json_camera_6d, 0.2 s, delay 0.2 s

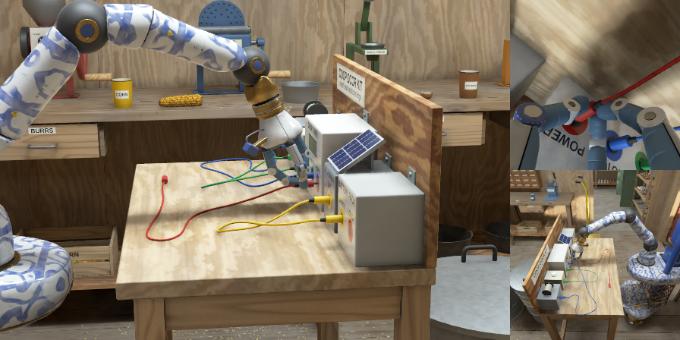R 90 22 1700, 39 89 25, -29 -14 95, 7, tips 0 -15 146, 6 7 143, -6 7 143. Base. Camera 474, -1 -97 -23
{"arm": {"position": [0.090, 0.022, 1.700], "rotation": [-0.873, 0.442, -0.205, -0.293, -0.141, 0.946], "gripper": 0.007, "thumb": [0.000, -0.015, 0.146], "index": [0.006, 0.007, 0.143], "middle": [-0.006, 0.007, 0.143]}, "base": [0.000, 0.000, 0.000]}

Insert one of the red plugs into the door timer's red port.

{"arm": {"position": [0.091, 0.018, 1.698], "rotation": [-0.831, 0.527, -0.180, -0.284, -0.124, 0.951], "gripper": 0.004, "thumb": [0.000, 0.005, 0.135], "index": [-0.011, -0.007, 0.130], "middle": [0.009, -0.005, 0.130]}, "base": [0.000, 0.000, 0.000]}
